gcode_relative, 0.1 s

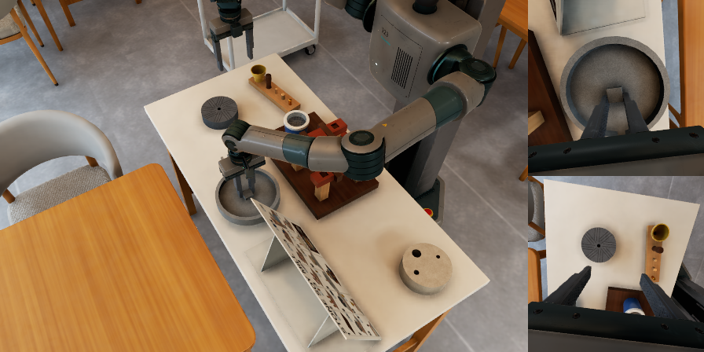R 530 -320 257, 0 0 -100, -100 0 0, 100. L 700 43 72, -1 0 -100, 100 -4 -1, 30. Base. Camera 1015 804 1258, -27 -53 -81, -87 49 -4

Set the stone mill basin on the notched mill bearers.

T2 G91 G1 X-4.8 Y0.2 Z25.2 A0.0 B0.0 C0.0 S20.5
